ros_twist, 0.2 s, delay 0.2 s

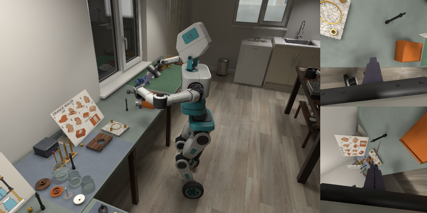R 466 -218 266, 53 65 -54, -71 0 -71, 0. L 474 66 170, 5 -47 -88, 0 -88 47, 0. Base. Camera 237 1550 1064, 4 -86 -51, -100 -6 1

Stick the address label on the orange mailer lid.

right_twist: {linear: {x: 0.000, y: 0.000, z: 0.000}, angular: {x: 0.00, y: 0.00, z: 0.00}}
right_gripper: {position: 0.000}
left_twist: {linear: {x: 0.000, y: 0.000, z: 0.000}, angular: {x: 0.00, y: 0.00, z: 0.00}}
left_gripper: {position: 0.000}
cmd_vel: {linear: {x: 0.000, y: 0.000}, angular: {z: -0.41}}
